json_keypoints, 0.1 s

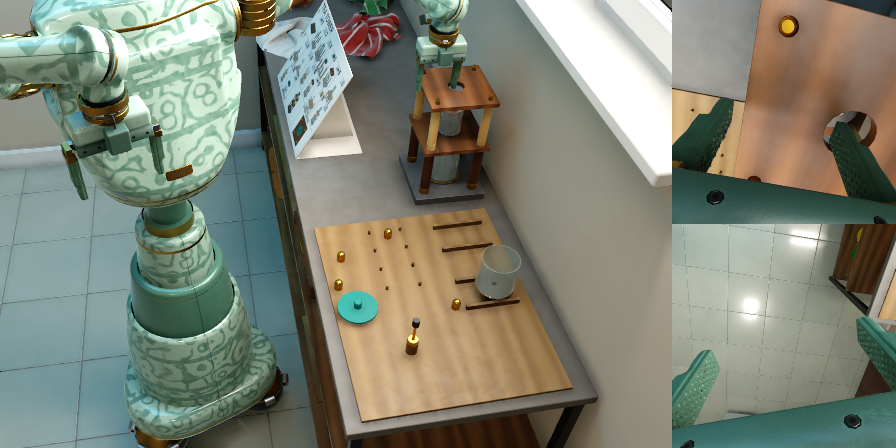R 430 -180 577, 1 -1 -100, 0 100 -1, 110. L 169 664 320, 1 0 -100, 37 93 0, 78. Base. Camera 1304 -361 1314, -59 39 -70, 53 85 3
{"right": {"points": [428.6, -179.4, 697.0, 429.7, -245.1, 577.3, 429.6, -115.1, 576.7]}, "left": {"points": [168.6, 663.7, 439.6, 187.3, 709.0, 319.7, 151.0, 618.5, 319.5]}, "base": [0.0, 0.0, 0.000]}

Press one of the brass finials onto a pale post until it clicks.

{"right": {"points": [428.4, -179.7, 697.3, 429.6, -245.3, 577.7, 429.5, -115.3, 577.0]}, "left": {"points": [171.5, 659.8, 465.2, 192.2, 703.8, 345.1, 153.5, 614.2, 345.3]}, "base": [-0.1, 0.0, 0.000]}
